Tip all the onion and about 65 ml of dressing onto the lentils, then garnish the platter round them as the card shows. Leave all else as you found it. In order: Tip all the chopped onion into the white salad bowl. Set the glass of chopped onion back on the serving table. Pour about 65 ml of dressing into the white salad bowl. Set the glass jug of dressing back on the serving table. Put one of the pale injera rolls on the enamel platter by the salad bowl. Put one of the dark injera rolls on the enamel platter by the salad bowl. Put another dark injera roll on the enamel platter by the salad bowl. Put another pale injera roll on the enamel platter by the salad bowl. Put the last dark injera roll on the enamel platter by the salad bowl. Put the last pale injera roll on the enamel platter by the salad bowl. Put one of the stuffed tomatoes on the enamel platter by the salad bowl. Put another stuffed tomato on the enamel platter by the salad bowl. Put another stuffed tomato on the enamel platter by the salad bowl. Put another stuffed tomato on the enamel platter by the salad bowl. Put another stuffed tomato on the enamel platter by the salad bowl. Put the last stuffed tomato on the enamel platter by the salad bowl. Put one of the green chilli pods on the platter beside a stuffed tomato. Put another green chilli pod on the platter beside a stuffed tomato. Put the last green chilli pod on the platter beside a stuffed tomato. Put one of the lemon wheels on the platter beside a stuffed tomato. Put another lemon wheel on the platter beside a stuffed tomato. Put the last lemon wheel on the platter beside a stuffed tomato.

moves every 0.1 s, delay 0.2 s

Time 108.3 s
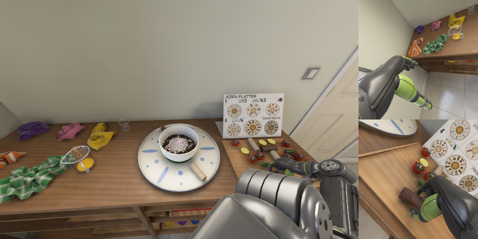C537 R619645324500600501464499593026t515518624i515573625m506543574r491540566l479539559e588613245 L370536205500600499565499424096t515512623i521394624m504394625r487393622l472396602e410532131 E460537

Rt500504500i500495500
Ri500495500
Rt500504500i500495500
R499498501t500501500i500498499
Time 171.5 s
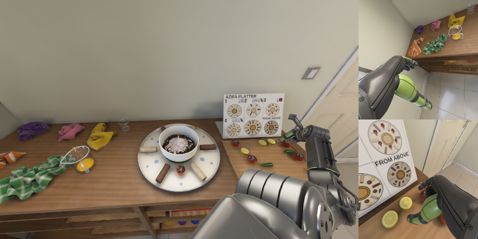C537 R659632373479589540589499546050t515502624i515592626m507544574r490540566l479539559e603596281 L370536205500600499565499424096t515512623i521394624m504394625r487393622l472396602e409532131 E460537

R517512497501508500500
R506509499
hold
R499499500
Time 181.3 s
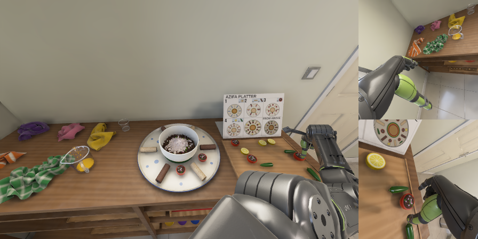C537 R670636352520596482567500575050t515502624i515592626m507544574r490540566l479539559e607591276 L370536205500600499565499424096t515512623i521394624m504394625r487393622l472396602e409532131 E460537

hold
R499506500t500503500i500498500
R500514499t500505500i500497500
R500518499i500497500
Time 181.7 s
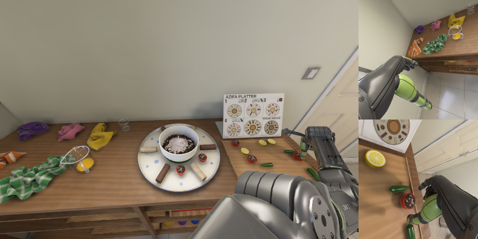C537 R670637352521596482567500575050t515503624i515591626m507544574r490540566l479539559e607591276 L370536205500600499565499424096t515512623i521394624m504394625r487393622l472396602e409532131 E460537

R499516500t500505500i500497500
R498509500t500504500i500497500
Rt500504500i500497500
R499499500t500504500i500497500
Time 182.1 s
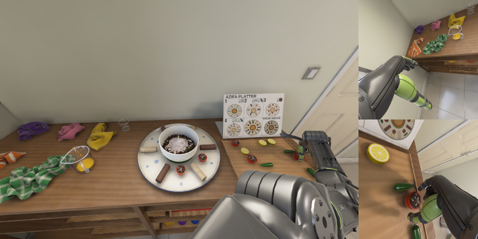C537 R670644351520596481567500575043t515508624i515588626m507544574r490540566l479539559e605594277 L370536205500600499565499424096t515512623i521394624m504394625r487393622l472396602e409532131 E460537

Rt500504500i500496500
hold
Rt500503500i500496500
Rt500503500i500496500
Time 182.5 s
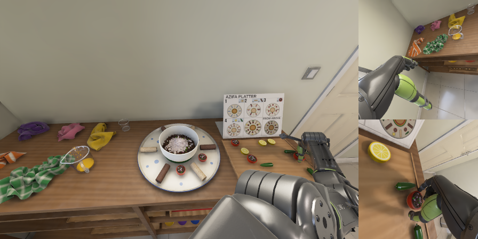C537 R670644351520596482567500575034t515514624i515582626m507544574r490540566l479539559e605594277 L370536205500600499565499424096t515512623i521394624m504394625r487393622l472396602e409532131 E460537

Rt500503500i500496500
Rt500503500i500495500
R499497501t500504500i500495500
R499489501i500494500
R497478501501500499500t500501500i500497500
R488468505t501504499i501496499m500500498r500500498l500500499
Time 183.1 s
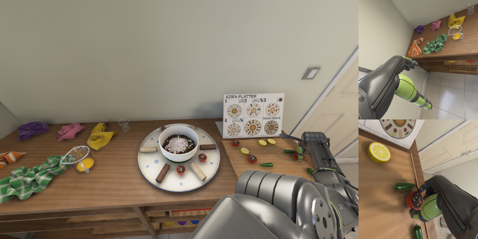C537 R670643351520596482567500575028t515517625i515577626m507544574r490540566l479539559e605593277 L370536205500600499565499424096t515512623i521394624m504394625r487393622l472396602e409532131 E460537

R477464509502499498500m500500497r500500497l501500498e505494491
R464468515503498497500t501506499i501495499m500500497l501500497
R456477518503498497500t500506500m500500497r500500497
R452480521504498498500t500505500m500500497r500501498l500501498
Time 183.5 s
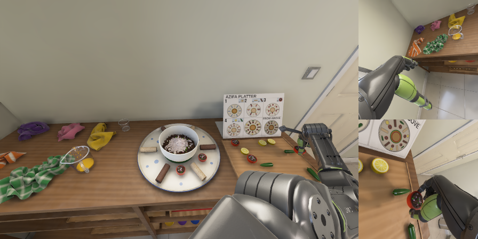C537 R662629355524596485565495576028t515517624i515576625m507544572r490540563l479539557e607591273 L370536205500600499565499424096t515512623i521394624m504394625r487393622l472396602e409532131 E460537

R452481521504497498500
R452482520504497497500
R452482519504497497500e499499509
R451483518503496498500
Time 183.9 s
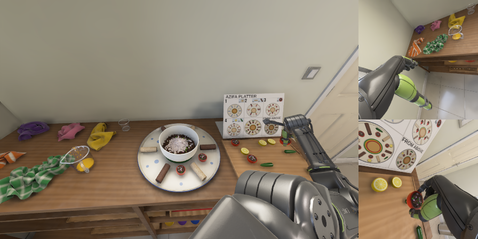C537 R642621364528596492562488577027t515518624i516576625m507544569r490541561l479540555e606594274 L370536205500600499565499424096t515512623i521394624m504394625r487393622l472396602e409532131 E460537

R450484516503495498500
R449486515503494498500
R448488513502493498500e499497513
R447489510502492499500e500495513
